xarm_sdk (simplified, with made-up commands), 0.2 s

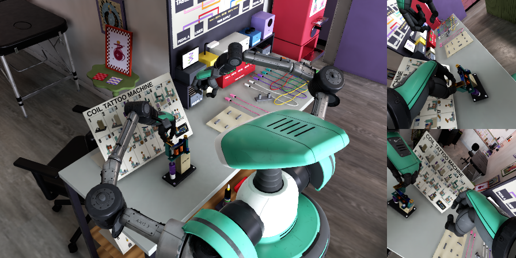R 472 -261 1198, -1 0 -100, 98 18 -1, 7, tips 17 31 106, 18 63 108, 7 44 74, -10 40 66, -22 39 60. L 486 -75 1103, -3 -4 -100, -11 99 -4, 1, tips 11 -35 125, 19 -57 126, 6 -44 72, -9 -40 65, -22 -39 58. Base. Camera -223 566 1950, 51 -56 -65, -74 -67 0
right.set_servo_cartesian([471.7, -260.6, 1198.5, -179.6, -0.1, 100.5])
right.set_gripper_position(65)
right.move_thumb(17.3, 30.9, 106.5)
right.move_index(17.9, 62.6, 107.6)
right.move_middle(6.5, 43.8, 74.1)
right.move_ring(-10.2, 40.3, 65.8)
right.move_little(-21.8, 38.6, 59.8)
left.set_servo_cartesian([486.0, -75.0, 1103.0, -177.8, -1.9, -173.8])
left.set_gripper_position(8)
left.move_thumb(11.3, -34.8, 124.7)
left.move_index(19.4, -57.4, 125.5)
left.move_middle(6.4, -43.9, 72.0)
left.move_ring(-9.4, -40.4, 64.9)
left.move_little(-21.5, -39.4, 58.2)
base.move(0.0, 0.0, 0.0)

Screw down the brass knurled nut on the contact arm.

right.set_servo_cartesian([471.9, -260.5, 1198.4, -179.6, -0.1, 100.5])
right.move_thumb(17.3, 30.7, 106.5)
right.move_index(17.9, 62.7, 107.6)
right.move_middle(6.5, 43.8, 74.2)
right.move_ring(-10.3, 41.0, 64.9)
right.move_little(-21.5, 38.6, 59.9)
left.set_servo_cartesian([486.7, -74.9, 1102.8, -177.8, -1.9, -173.8])
left.set_gripper_position(4)
left.move_thumb(10.8, -46.8, 122.1)
left.move_index(21.3, -47.7, 122.4)
left.move_middle(6.4, -43.8, 72.0)
left.move_ring(-9.4, -40.4, 64.1)
left.move_little(-21.4, -39.4, 58.3)
base.move(0.1, 0.0, 0.0)
